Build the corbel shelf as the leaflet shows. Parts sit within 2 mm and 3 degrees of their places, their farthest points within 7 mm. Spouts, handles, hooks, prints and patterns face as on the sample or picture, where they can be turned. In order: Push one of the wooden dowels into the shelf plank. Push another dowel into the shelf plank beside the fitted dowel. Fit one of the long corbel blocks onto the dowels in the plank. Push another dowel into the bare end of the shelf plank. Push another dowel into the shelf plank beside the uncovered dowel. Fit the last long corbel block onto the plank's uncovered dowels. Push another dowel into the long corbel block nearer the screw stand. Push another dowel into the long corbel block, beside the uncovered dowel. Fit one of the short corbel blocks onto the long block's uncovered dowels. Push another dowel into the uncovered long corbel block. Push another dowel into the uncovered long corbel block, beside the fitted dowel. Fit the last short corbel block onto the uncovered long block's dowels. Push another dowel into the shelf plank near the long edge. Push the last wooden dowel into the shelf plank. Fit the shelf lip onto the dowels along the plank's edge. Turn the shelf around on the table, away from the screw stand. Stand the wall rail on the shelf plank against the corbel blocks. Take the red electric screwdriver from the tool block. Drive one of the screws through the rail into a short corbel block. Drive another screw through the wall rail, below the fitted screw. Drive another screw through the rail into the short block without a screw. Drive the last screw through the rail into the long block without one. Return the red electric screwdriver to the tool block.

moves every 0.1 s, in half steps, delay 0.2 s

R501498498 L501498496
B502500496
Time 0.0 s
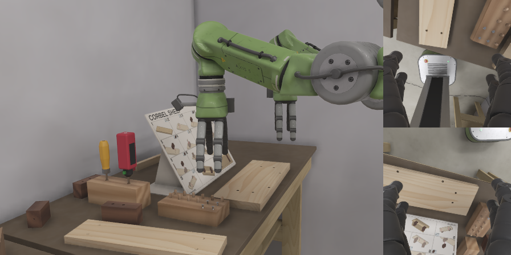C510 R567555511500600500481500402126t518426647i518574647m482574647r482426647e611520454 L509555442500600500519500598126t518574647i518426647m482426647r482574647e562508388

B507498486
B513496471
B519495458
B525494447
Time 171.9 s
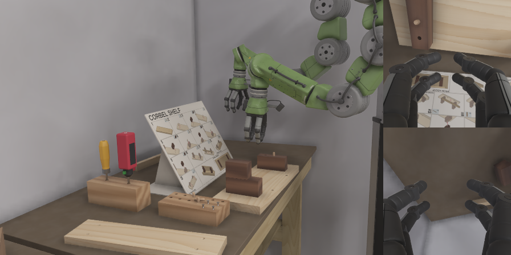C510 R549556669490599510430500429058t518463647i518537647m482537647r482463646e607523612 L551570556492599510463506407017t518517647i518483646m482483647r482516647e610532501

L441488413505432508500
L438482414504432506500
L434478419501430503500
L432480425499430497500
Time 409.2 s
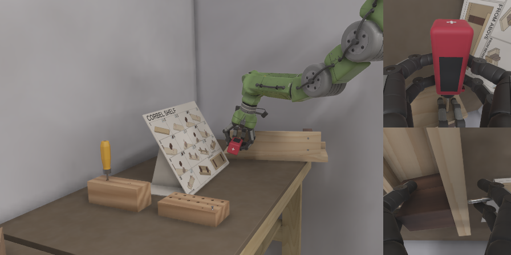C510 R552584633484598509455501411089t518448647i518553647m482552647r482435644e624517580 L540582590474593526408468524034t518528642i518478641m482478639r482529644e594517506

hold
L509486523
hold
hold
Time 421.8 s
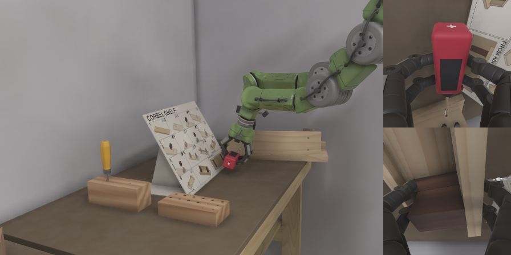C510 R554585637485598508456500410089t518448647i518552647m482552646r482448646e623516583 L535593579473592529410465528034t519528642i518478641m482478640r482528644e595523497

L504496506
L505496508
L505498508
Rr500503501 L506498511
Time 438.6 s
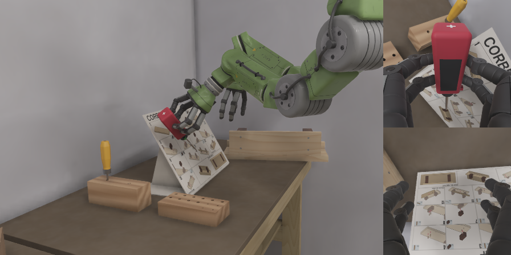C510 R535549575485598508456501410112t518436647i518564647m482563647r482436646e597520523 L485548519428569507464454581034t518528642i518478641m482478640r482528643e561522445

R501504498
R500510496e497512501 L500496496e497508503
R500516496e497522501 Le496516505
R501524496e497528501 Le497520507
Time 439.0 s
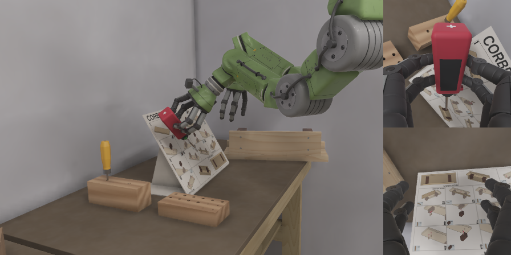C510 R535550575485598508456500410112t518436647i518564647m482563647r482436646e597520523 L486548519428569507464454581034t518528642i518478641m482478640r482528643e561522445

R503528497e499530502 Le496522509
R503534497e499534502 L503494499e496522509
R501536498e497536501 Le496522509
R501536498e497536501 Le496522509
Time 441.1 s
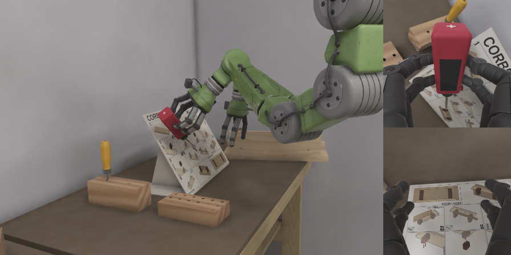C510 R535573575485598508456500410112t518436647i518564647m482563647r482436646e597543523 L485547518428569507464454581034t518528642i518478641m482478640r482528643e559537450

L461466445474524524500
L450474451468530528500
L432484465466526534500
L419490478469518537500
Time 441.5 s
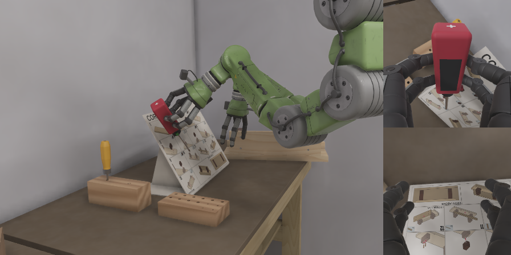C510 R535573575485598508456500410112t518436647i518564647m482563647r482436646e597543523 L480541510422563507475459588034t518528642i518478641m482478640r482528643e559539444

L420494486473516537500
L429496490478518536500
L438510494478526536500
L448526497478532535500
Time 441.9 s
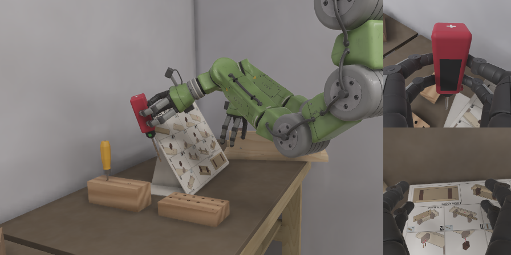C510 R535573575485598508456500410112t518436647i518564647m482563647r482436646e597543523 L464538504411544508499479598034t518528642i518478641m482478640r482528643e558543439

L468538499485522522500
L487542499494510511500
L497532501
L500516500
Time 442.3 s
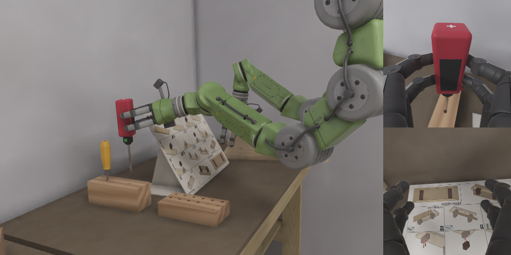C510 R535573575485598508456500410112t518436647i518564647m482563647r482436646e597544523 L450542503405523521521499598034t518528642i518478641m482478640r482528643e558548433

L503504499
hold
hold
hold
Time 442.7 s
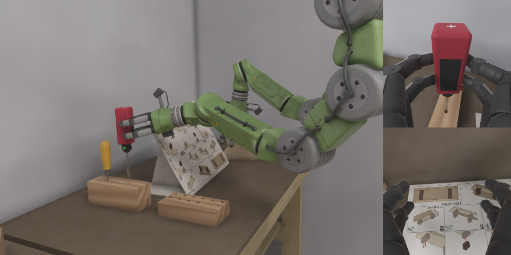C510 R535573575485598508456500410112t518436647i518564647m482563647r482436646e597543523 L450547504405521522523500597034t518528642i518478641m482478640r482528643e559549432

L501502498
L501506498
L503512497501500503500
L503516497
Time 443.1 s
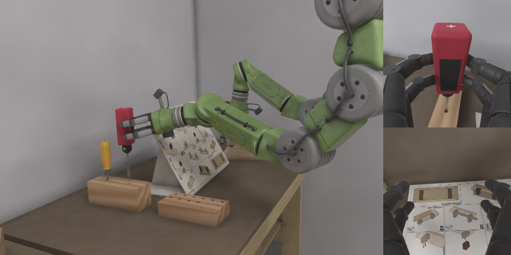C510 R535573575485598508456500410112t518436647i518564647m482563647r482436646e597543523 L450548504405521522523500597034t518528642i518478641m482478640r482528643e559549432

L503520497
L501520498
L501530498
L501536498
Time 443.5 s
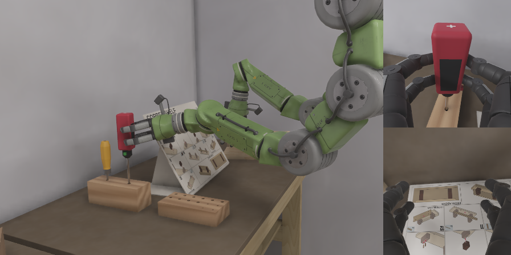C510 R535573575485598508456500410112t518436647i518564647m482563647r482436646e597543523 L450552504405520522523500597034t518528642i518478641m482478640r482528643e559550431

L503540499
L503538497
L503532497
L501524496
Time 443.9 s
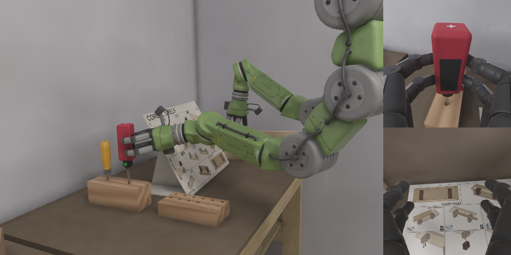C510 R535573575485598508456500410112t518436647i518564647m482563647r482436646e597543523 L450561504405520522523500597034t518528642i518478641m482478640r482528643e560551431

L501514498
L501508498i499560448m499558449r499434443
hold
hold
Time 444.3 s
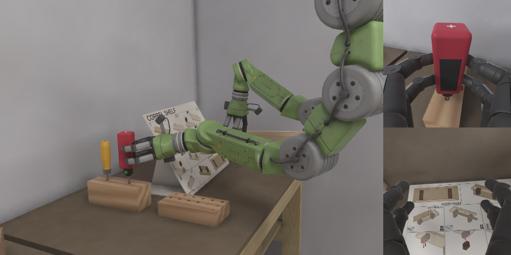C510 R535573575485598508456500410112t518436647i518564647m482563647r482436646e597543523 L450566504405520522523499597034t518528642i518478641m482478640r482528643e560552431

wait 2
L503498497t500470489i499538481m499537481r499457480
L505498498t500501500i500501501m500501501r500499501
Li500500501m500500501r500501500
Lt500501499i500500499m500500499
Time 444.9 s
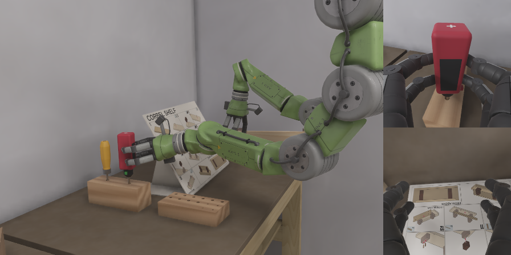C510 R535573575485598508456500410112t518436647i518564647m482563647r482436646e597543523 L450566504405520522523499597035t518528643i518477642m482477641r482528644e560552431

L501498498t500501499i500499499m500500499r500500499
Li500499499m500499499r500501499
Lt500509502i500488502m500488503r500508501
Lt500512503i500484503m500484504r500511502
Lt500509504i500487504m500485505r500509503
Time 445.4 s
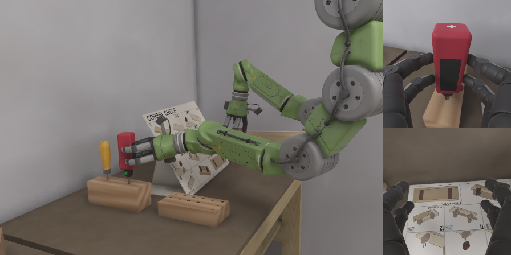C510 R535573575485598508456500410112t518436647i518564647m482563647r482436646e597543523 L450566504405520522523499597042t518532642i518474642m482474641r482532644e560552431

Lt500502502i500493502m500493502
Lm500498501
Li500499501
L501500498r500499500
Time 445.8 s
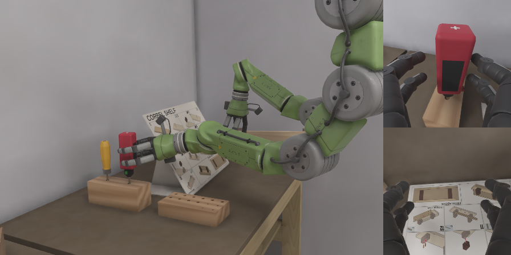C510 R535573575485598508456500410112t518436647i518564647m482563647r482436646e597543523 L450566504405520522523499597065t518541646i518460646m482459646r482542647e560552431

Lt500500501
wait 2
L508496497
L515494493
L529488492
L540482490
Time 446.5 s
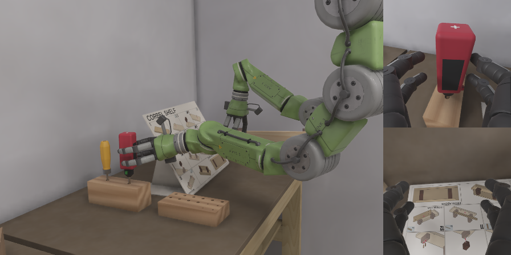C510 R535573575485598508456500410112t518436647i518564647m482563647r482436646e597543523 L451566504405520522523500597066t518541647i518459647m482459646r482541647e560552430

L550478487
L555474485
L550468487
L536460490
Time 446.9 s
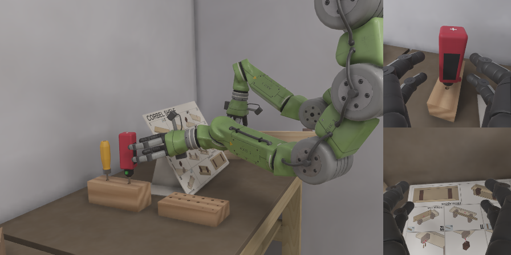C510 R535573575485598508456500410112t518436647i518564647m482563647r482436646e597543523 L460562501405520523523499597066t518541647i518459647m482459646r482541647e565553426

L522456493
L510458495
L505468498
L501478498
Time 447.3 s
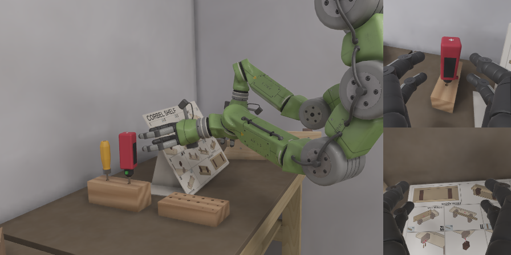C510 R535573575485598508456500410112t518436647i518564647m482563647r482436646e597543523 L467554500405520523523499597066t518541647i518459647m482459646r482541647e569553422

L501488498
hold
hold
hold
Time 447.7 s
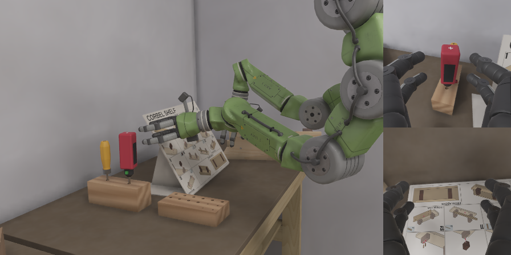C510 R535573575485598508456500410112t518436647i518564647m482563647r482436646e597543523 L467550500405520522523499597066t518541647i518459647m482459646r482541647e569552422

hold
hold
hold
hold
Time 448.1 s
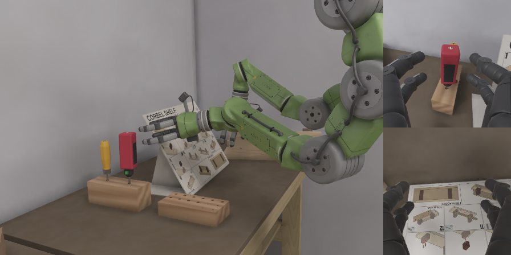C510 R535573575485598508456500410112t518436647i518564647m482563647r482436646e597543523 L467550500405520522523499597066t518541647i518459647m482459646r482541647e569552422

hold
hold
hold
hold
